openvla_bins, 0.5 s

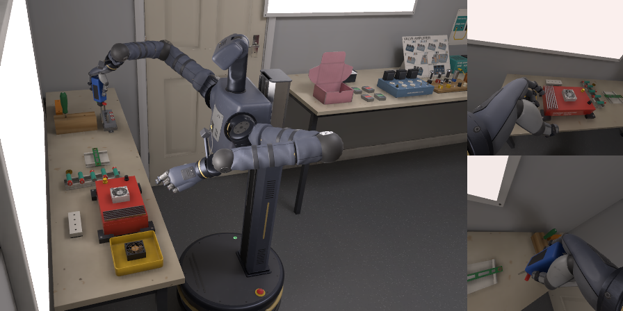R -579 -276 1886, -11 83 55, -92 -30 26, 35, tips 21 17 124, 21 67 126, 4 66 126, -12 55 121, -28 60 109. L -204 76 1429, -43 26 86, 84 -22 49, 50, tips 15 -2 124, 15 -91 125, 6 -43 74, -10 -40 66, -21 -39 60. Camera 1041, 7 -86 -51

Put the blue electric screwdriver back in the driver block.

98 81 206 124 179 157 53 128 128 128 128 128 128 128 128 128 128 127 127 128 128 128 128 128 128 128 128 128 133 128 128 128 128 128 128 128 128 128 128 128 128 128 128 128
